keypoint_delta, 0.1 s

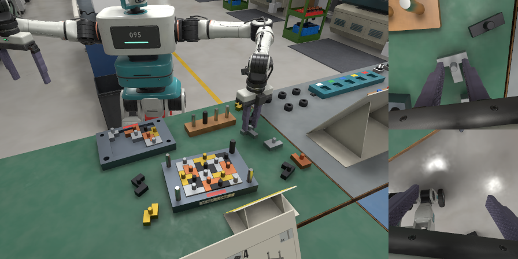R -622 419 841, 0 100 0, -97 -1 24, 128. L 208 598 761, 0 100 0, 89 0 46, 34. Base. Camera 638, -1 63 78, 100 2 0

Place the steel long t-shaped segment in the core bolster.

R500500500 L500504500470500485530500516
